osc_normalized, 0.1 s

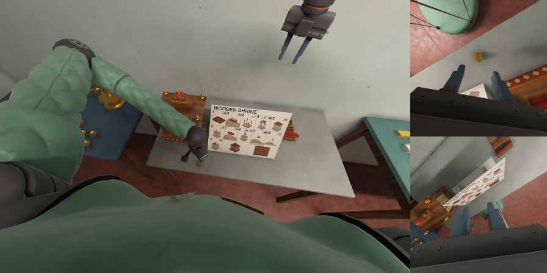R 639 -197 1330, 0 0 -100, -38 -92 0, 36. L 407 93 900, -1 0 -100, 67 74 -1, 55. Base. Head 9 59. Camera 132 9 1589, 51 8 -86, 16 -99 0

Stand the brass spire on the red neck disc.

[0.000, 0.000, 0.000, 0.000, 0.000, 0.000, 0.35, -0.003, -0.007, -0.049, 0.000, 0.000, 0.000, 0.00, 0.000, 0.000, 0.000, 0.000, 0.000]
